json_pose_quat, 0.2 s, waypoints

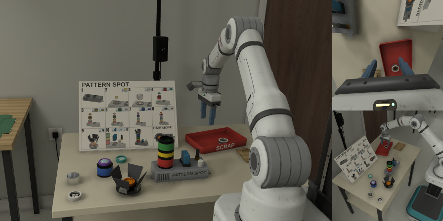R -10 -651 148, 0 -1 -100, 16 -99 1, 62. Base. Camera 478 619 666, -22 -91 -34, -97 22 4
{"arm": {"position": [-0.010, -0.651, 0.148], "rotation": [0.005, 0.997, 0.081, 0.001], "gripper": 0.062}, "base": [0.000, 0.000, 0.000]}

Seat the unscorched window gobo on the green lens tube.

{"arm": {"position": [0.047, -0.624, 0.165], "rotation": [0.001, 0.996, 0.088, -0.001]}}
